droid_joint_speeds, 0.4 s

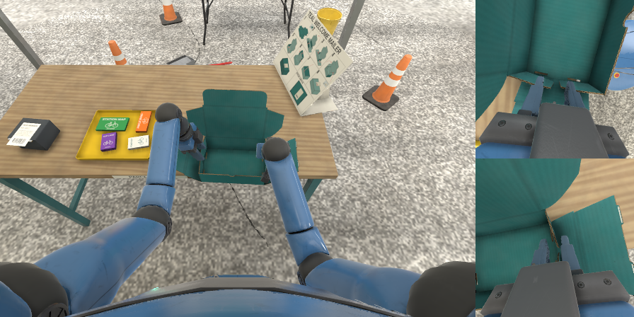R joints -16 8 102 -11 -79 19, 584 -114 897, 55 -4 -83, -7 -100 0, 24. L joints -1 25 80 17 -101 -88, 593 140 882, 5 -29 -95, -100 4 -7, 39. Torso joints 697. Base. Head 0 57. Camera 98 0 1609, 54 0 -84, 0 -100 0

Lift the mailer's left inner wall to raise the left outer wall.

[0.52, -0.08, 0.42, 0.27, -0.16, -0.56, 0.32, 0.00, 0.00, 0.00, 0.00, 0.00, 0.00, 0.57, 0.000, 0.000, 0.000, 0.000, 0.00, 0.00]
